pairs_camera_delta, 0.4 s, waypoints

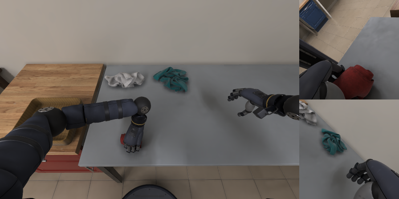R 377 29 606, -5 47 88, -25 -86 45, 59, tips 15 10 125, 21 84 126, 4 84 126, -12 85 122, -27 87 109. L -82 205 676, 3 53 85, 41 -78 48, 31, tips 16 -26 124, 21 -72 125, 4 -73 125, -12 -69 122, -28 -71 109. Base. Head 0 52. Camera 1478, 0 -62 -79

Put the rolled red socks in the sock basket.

R: position x=+0 y=+0 z=+0 rotation rx=+0.0 ry=-0.3 rz=-0.8 grip=-1 thumb thumb_x=+0 thumb_y=+0 thumb_z=+0 index index_x=+0 index_y=-1 index_z=+0 middle middle_x=+0 middle_y=+0 middle_z=+0 ring ring_x=+0 ring_y=+1 ring_z=+0 little little_x=+0 little_y=+0 little_z=+0 | L: position x=+0 y=-2 z=-3 rotation rx=+0.0 ry=-0.1 rz=-0.2 grip=-1 thumb thumb_x=-1 thumb_y=+1 thumb_z=+0 index index_x=+0 index_y=+2 index_z=+0 middle middle_x=+0 middle_y=+1 middle_z=+0 ring ring_x=+0 ring_y=+3 ring_z=+0 little little_x=+0 little_y=+3 little_z=+0 | base forward=+0 left=+0 turn_left=+0.0
